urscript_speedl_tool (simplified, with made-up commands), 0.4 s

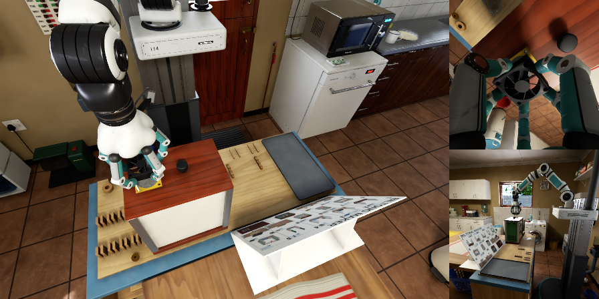R -167 394 279, 0 100 1, 35 1 -94, 61, tips 0 -41 147, 36 -12 146, 22 30 146, -23 30 146, -35 -12 146. Base. Camera 757, 3 76 65, 100 -4 0

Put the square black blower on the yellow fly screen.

speedl(in_tool([0.000, 0.000, 0.026, 0.00, 0.00, 0.00]), a=5)
rq_move(181)
set_thumb([0.000, 0.000, 0.000])
set_index([0.000, 0.000, 0.000])
set_middle([0.000, 0.000, 0.000])
set_ring([0.000, 0.000, 0.000])
set_little([0.000, 0.000, 0.000])
set_base([0.000, 0.000, 0.000])
